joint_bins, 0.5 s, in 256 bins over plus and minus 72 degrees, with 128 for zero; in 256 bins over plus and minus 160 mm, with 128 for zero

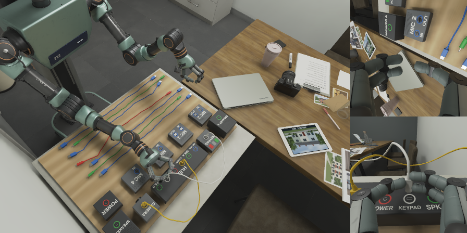R joints 36 -8 57 106 16 -26, 830 -202 94, 98 -17 -5, -17 -98 4, 6, tips 0 -12 129, 12 9 129, -12 12 130. L joints 42 0 97 0 -100 -1, 688 237 175, 63 0 -78, -78 1 -63, 18, tips 0 18 129, 12 -17 130, -12 -17 130. Torso joints 558. Base. Camera 942 -467 1006, -23 48 -84, 84 54 8

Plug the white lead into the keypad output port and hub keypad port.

128 128 124 114 127 143 0 128 134 125 128 124 126 128 124 126 128 128 128 128 128 128 37 128 128 128 128 128 128 128 128 128 128 128 128 128
